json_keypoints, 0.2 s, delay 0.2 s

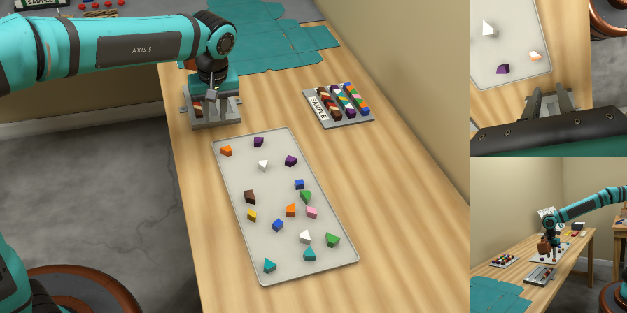R 639 78 74, 0 1 -100, -92 40 0, 29. Camera 215 -580 758, 41 55 -73, 80 -60 0
{"arm": {"points": [638.7, 76.8, 194.2, 661.1, 67.9, 74.2, 616.2, 87.2, 74.3]}}

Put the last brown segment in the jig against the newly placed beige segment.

{"arm": {"points": [606.1, -49.0, 188.0, 628.6, -59.5, 68.1, 584.1, -39.3, 67.9]}}
